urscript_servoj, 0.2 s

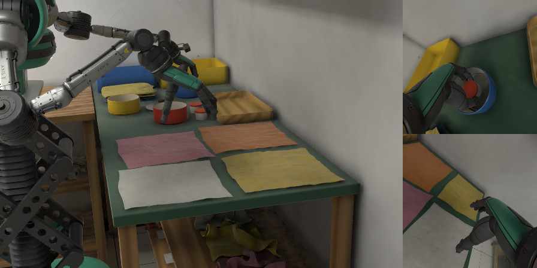R joints -1 47 16 124 45 -82 15, 441 -362 170, 0 0 -100, 100 0 0, 96, tips 15 -12 123, 21 106 124, 4 106 125, -13 107 122, -28 104 102. L joints 56 56 -59 63 44 -51 52, 601 511 48, 0 -1 -100, -81 -59 0, 38, tips 15 -20 124, 24 -72 125, 7 -74 125, -10 -42 56, -22 -42 51. Torso joints 283. Base. Camera 227 -1599 533, 19 93 -31, 98 -21 -4
servoj([-0.0105, 0.8119, 0.2733, 2.1615, 0.7814, -1.4334, 0.2551]) # right
rq_move(0) # right
set_thumb([0.015, -0.012, 0.123]) # right
set_index([0.021, 0.106, 0.124]) # right
set_middle([0.004, 0.106, 0.125]) # right
set_ring([-0.013, 0.107, 0.122]) # right
set_little([-0.028, 0.104, 0.102]) # right
servoj([0.9712, 0.9768, -1.0256, 1.0939, 0.7725, -0.8987, 0.9023]) # left
rq_move(154) # left
set_thumb([0.015, -0.020, 0.124]) # left
set_index([0.024, -0.072, 0.125]) # left
set_middle([0.007, -0.074, 0.125]) # left
set_ring([-0.010, -0.042, 0.056]) # left
set_little([-0.022, -0.042, 0.051]) # left
set_torso([0.283])
set_base([0.000, 0.000, 0.0000])

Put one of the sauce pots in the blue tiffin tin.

servoj([0.9690, 0.9724, -1.0261, 1.0872, 0.7702, -0.8937, 0.9027]) # left
rq_move(193) # left
set_thumb([0.016, -0.030, 0.123]) # left
set_index([0.023, -0.067, 0.124]) # left
set_middle([0.007, -0.068, 0.124]) # left
set_ring([-0.011, -0.042, 0.057]) # left
set_base([0.000, 0.000, 0.0001])
